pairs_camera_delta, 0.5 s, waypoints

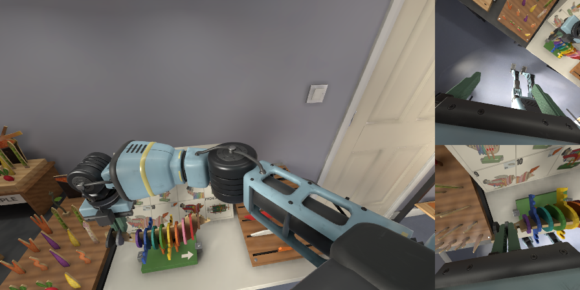R -276 237 497, 0 84 54, 99 -8 14, 5. L -401 112 84, 0 85 53, 88 -25 40, 110. Base. Head -28 32. Camera 600, 0 -85 -53

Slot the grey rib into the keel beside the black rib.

R: position x=+0 y=+3 z=+2 rotation rx=+0.0 ry=-0.2 rz=-0.1 grip=-5 | L: position x=+0 y=+0 z=+0 | base forward=+0 left=+0 turn_left=+0.0
